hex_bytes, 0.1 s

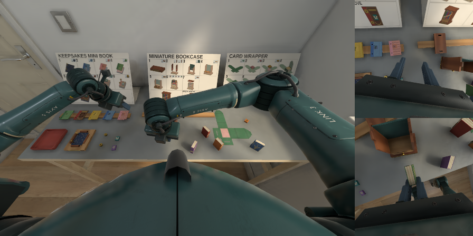R -45 426 252, 4 98 21, 99 0 -16, 14. L -254 384 397, 11 89 43, 96 1 -28, 44. Base. Head 0 50. Camera 541, 0 76 65, 100 0 0

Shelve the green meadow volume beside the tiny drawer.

86B7488817F580A81EEA5800800800800800800996800800800800800
